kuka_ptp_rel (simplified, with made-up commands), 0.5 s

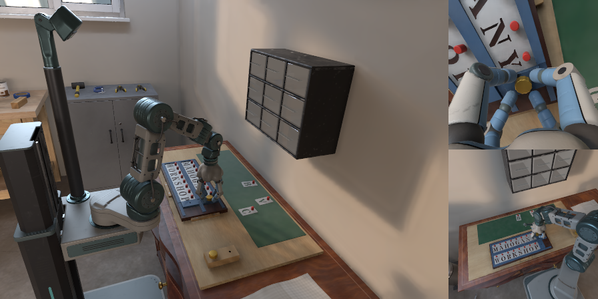R joints 49 -72 6 123 0 51 89, 454 -8 57, 0 0 -100, 40 -92 0, 35, tips 0 -27 157, 27 0 157, 0 27 157, -27 0 157. Torso joints 510. Base. Camera 91 -989 775, 36 83 -43, 93 -37 4

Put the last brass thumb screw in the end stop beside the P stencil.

PTP_REL {A1 5.61, A2 0.57, A3 -4.94, A4 0.72, A5 -0.02, A6 4.10, A7 -21.67}
GRIP(37.7)
SET_thumb({thumb_x 0.0, thumb_y -2.1, thumb_z 1.0})
SET_index({index_x 1.5, index_y 0.0, index_z -0.1})
SET_middle({middle_x 0.0, middle_y 1.5, middle_z -0.1})
SET_ring({ring_x -1.3, ring_y 0.0, ring_z -0.1})
